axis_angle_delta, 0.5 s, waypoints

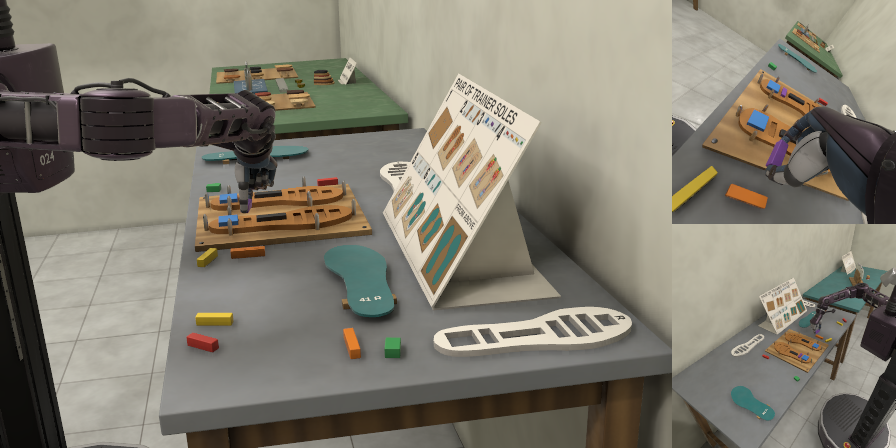R 420 84 85, -15 -2 -99, -11 99 -1, 21, tips 13 16 104, 12 61 105, 5 38 53, -8 35 47, -18 35 43. Base. Camera 825 -1136 502, -19 92 -34, 98 18 -5

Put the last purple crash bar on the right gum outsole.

position: -2.5 7.3 -2.5; rotation: -0.01 0.15 0.99 11.2; gripper: 0.6; thumb: 0.1 1.4 -0.3; index: 0.1 -1.4 -0.3; middle: 0.0 0.0 0.0; ring: 0.0 -0.1 0.1; little: 0.0 0.0 0.0
base: 0.0 0.0 0.0
